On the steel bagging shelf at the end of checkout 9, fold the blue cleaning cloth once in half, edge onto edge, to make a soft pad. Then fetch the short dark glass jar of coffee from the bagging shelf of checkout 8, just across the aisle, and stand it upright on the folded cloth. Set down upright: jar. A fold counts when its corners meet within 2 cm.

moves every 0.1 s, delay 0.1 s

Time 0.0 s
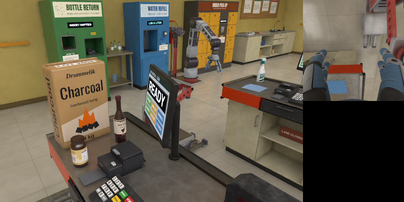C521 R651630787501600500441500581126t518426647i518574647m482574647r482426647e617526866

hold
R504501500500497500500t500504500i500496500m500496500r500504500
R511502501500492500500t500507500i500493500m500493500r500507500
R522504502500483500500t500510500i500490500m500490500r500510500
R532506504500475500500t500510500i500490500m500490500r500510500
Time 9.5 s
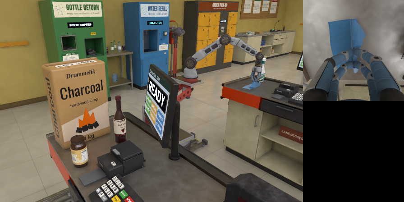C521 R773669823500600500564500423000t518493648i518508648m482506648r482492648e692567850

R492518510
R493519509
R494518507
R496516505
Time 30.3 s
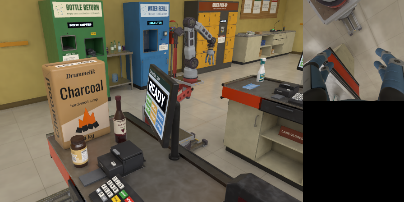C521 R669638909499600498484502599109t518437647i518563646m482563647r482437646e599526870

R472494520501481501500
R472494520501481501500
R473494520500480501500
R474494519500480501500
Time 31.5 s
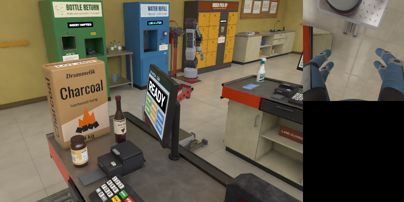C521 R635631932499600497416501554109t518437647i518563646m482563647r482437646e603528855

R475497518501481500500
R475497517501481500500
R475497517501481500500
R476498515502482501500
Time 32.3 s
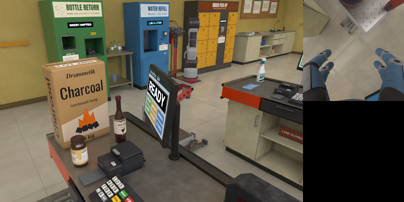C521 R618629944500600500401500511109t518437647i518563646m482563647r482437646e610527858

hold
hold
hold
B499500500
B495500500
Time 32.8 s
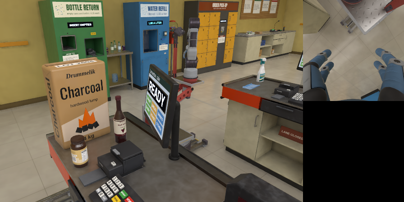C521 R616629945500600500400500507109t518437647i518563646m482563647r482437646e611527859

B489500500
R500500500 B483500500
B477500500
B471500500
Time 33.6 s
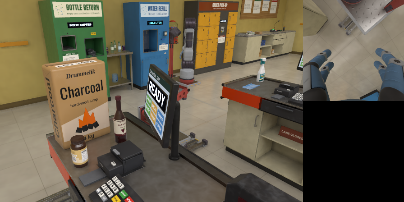C521 R603629935500600500400500507109t518437647i518563646m482563647r482437646e597527849

B445499500
B441499500
B437500500
B433500500
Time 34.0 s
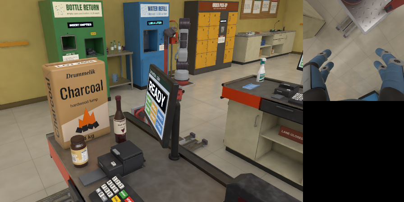C521 R583629920500600500400500507109t518437647i518563646m482563647r482437646e575527832

B430500500
B427500500
B425500500
B422499500
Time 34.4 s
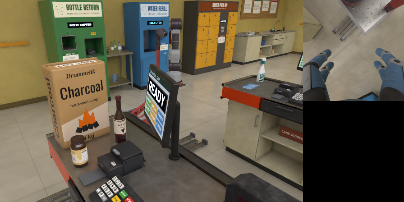C521 R560629904500600500400500507109t518437647i518563646m482563647r482437646e551527815

B421499500
B420500500
B420500500
B419500500
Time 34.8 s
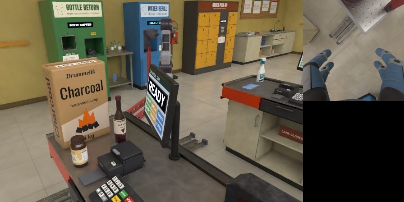C521 R535629885500600500400500507109t518437647i518563646m482563647r482437646e526527796

B419500500
B420500500
B421499500
B423499500
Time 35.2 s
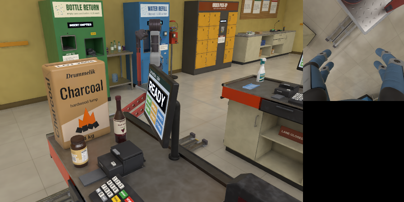C521 R509629866500600500400500507109t518437647i518563646m482563647r482437646e500527777

B425500500
B428500500
B431500500
B434500500
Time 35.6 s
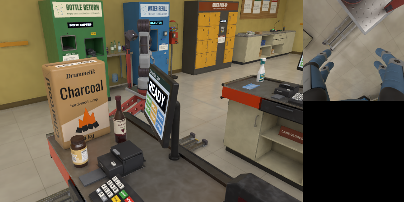C521 R485629848500600500400500507109t518437647i518563646m482563647r482437646e476527760

B438500501
B442499500
B446500500
B451500500
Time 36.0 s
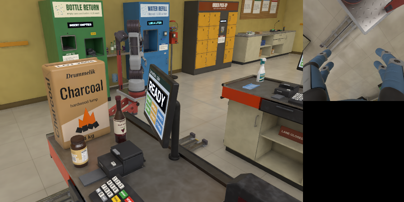C521 R467629835500600500400500507109t518437647i518563646m482563647r482437646e461527749

B456500500
B461500500
B466500500
B472500500
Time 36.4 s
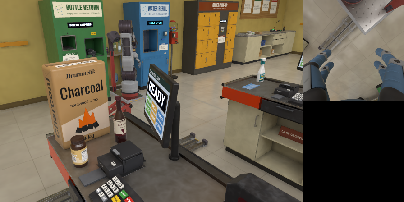C521 R451629823500600500400500507109t518437647i518563646m482563647r482437646e444527736

B479500500
B485500500
B490500500
hold
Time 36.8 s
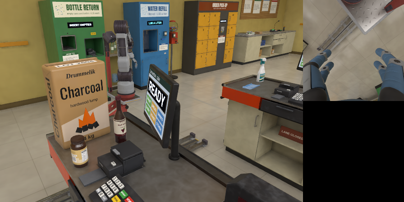C521 R444629818500600500400500507109t518437647i518563646m482563647r482437646e438527732

B496500500
B493500500
B486500500
B479500500
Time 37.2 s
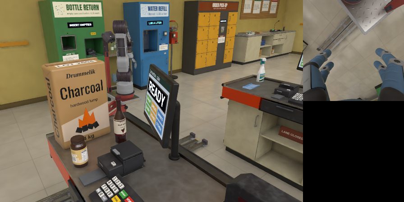C521 R442629817500600500400500507109t518437647i518563646m482563647r482437646e436527730

B473500500
B467499500
B462499500
B457500500
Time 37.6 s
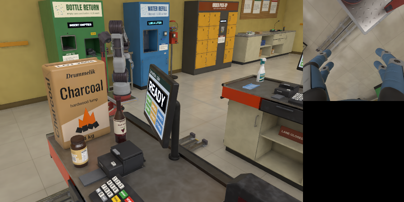C521 R434629810500600500400500507109t518437647i518563646m482563647r482437646e426527723

B453501500
B448500500
B444499500
B439499500
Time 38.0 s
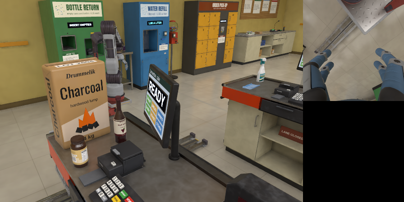C521 R418629799500600500400500507109t518437647i518563646m482563647r482437646e410527711

B436500500
B432500500
B429500500
B426500500
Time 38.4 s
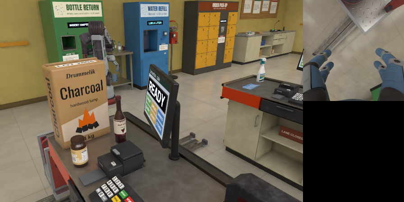C521 R397629783500600500400500507109t518437647i518563646m482563647r482437646e388527695

B424500500
B422500500
B421500500
B420499500
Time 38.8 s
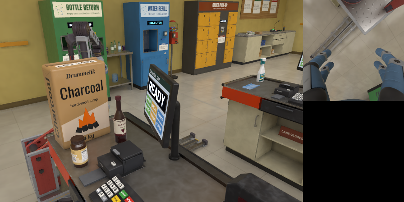C521 R375629768500600500400500507109t518437647i518563646m482563647r482437646e370527682

B419499499
B419500499
B419500500
B421500500
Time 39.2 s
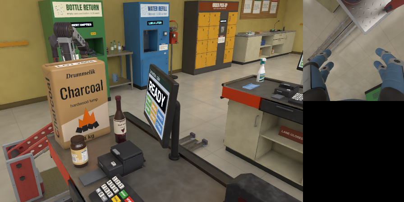C521 R346629746500600500400500507109t518437647i518563646m482563647r482437646e337527658

B422500500
B423500500
B425499500
B428499500
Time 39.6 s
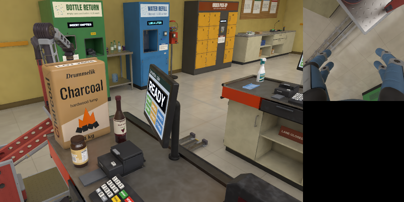C521 R324629730500600500400500507109t518437647i518563646m482563647r482437646e318527644

B431500500
B434500500
B437500500
B442500500
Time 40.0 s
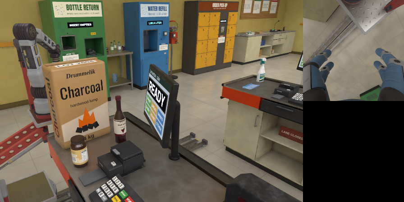C521 R299629711500600500400500507109t518437647i518563646m482563647r482437646e291527623

B446500500
B451499500
B456500500
B461500500
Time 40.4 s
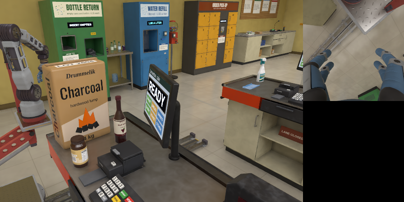C521 R282629698500600500400500507109t518437647i518563646m482563647r482437646e274527611

B466500500
B471500500
B478500500
B484500500
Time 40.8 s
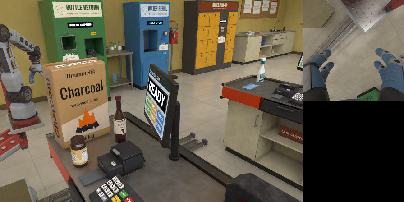C521 R272629692500600500400500507109t518437647i518563646m482563647r482437646e266527605

B489500500
hold
B498500496
B500500490
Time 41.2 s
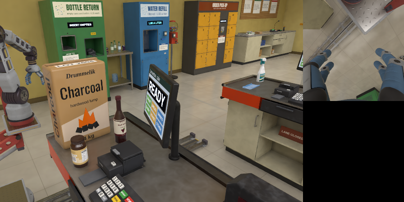C521 R268629689500600500400500507109t518437647i518563646m482563647r482437646e262527602

B498500481
B497500473
B495500465
B494499457
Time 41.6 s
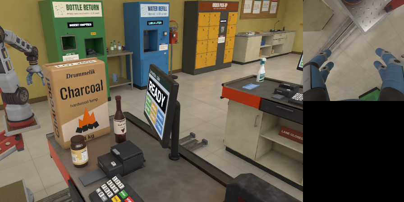C521 R272629685500600500401500511109t518437647i518563646m482563647r482437646e263527600

B493499450
B493499443
B492499437
B491499430
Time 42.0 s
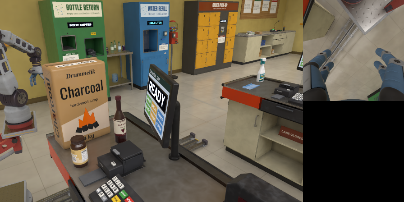C521 R286629672500600500404500527109t518437647i518563646m482563647r482437646e263527587

B490498425
B489497421
B489496417
B488495414
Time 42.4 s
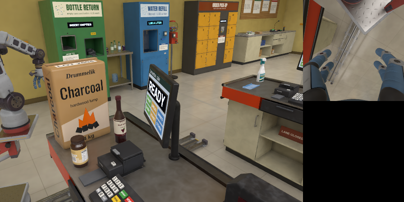C521 R299629654500600500410500544109t518437647i518563646m482563647r482437646e261527576

B489494412
B488494411
B489493409
B489492409
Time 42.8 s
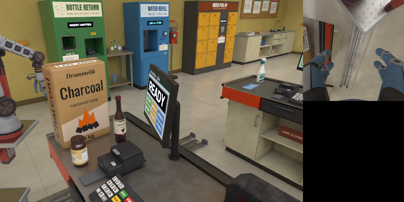C521 R312629621500600500425500567109t518437647i518563646m482563647r482437646e253527554

B490491410
B491491412
B492491414
B492492417
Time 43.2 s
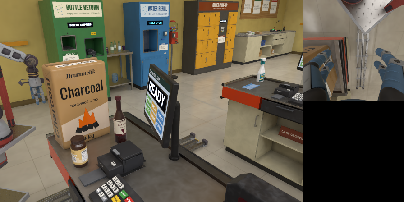C521 R316629591500600500442500581109t518437647i518563646m482563647r482437646e246527541

B493491421
B495491426
B496492432
B496493438
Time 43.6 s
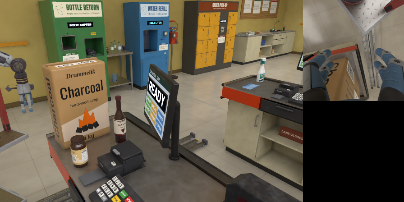C521 R314629561500600500461500592109t518437647i518563646m482563647r482437646e234527527

B497494444
B498494450
B499495458
B499496466
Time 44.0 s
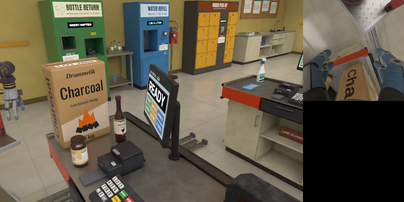C521 R309629539500600500477500597109t518437647i518563646m482563647r482437646e225527519

B499497474
B499498482
B499499490
hold
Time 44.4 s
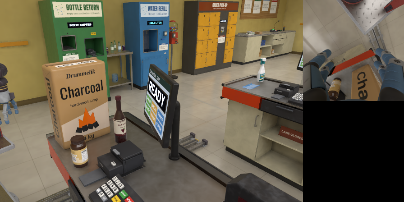C521 R305629528500600500485500599109t518437647i518563646m482563647r482437646e220527515

hold
R501500499
R508501496500502500500
R517501492500504500500
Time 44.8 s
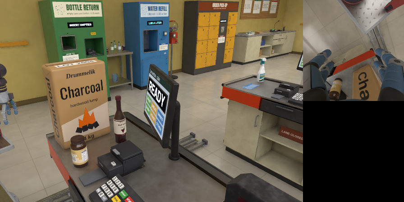C521 R306629528500600500486500599109t518437647i518563646m482563647r482437646e221527515

R529502485500508501500
R538503479500510501500
R547504474500511500500
R550504471500510499500
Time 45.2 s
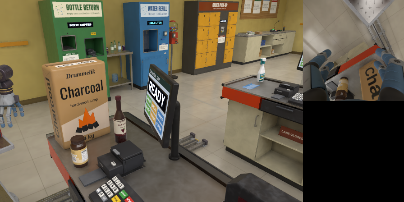C521 R320630520499600500498500600109t518437647i518563646m482563647r482437646e236525518

R551504470500510499500
R551504469500509499500
R552504470499508499500
R553504472499507499500
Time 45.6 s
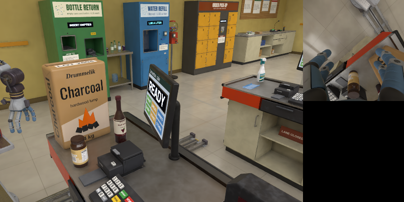C521 R341632508500600501511500599109t518437647i518563646m482563647r482437646e257527516

R555503475499505499500
R556503478500504498500
R558503483
R558502488
